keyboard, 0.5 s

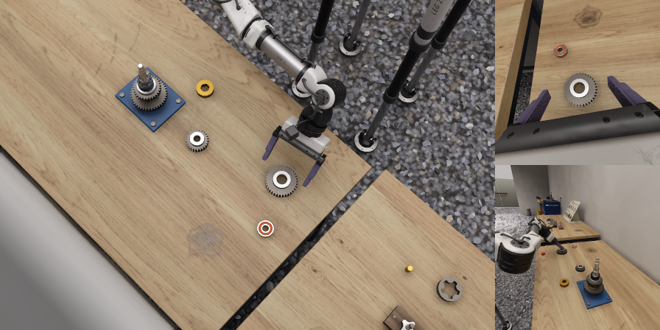R 129 1457 477, -38 74 -55, -82 0 57, 109. Base. Camera 1528, 2 95 32, 100 -2 0

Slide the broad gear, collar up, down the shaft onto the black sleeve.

> a8 f46 s13 x37
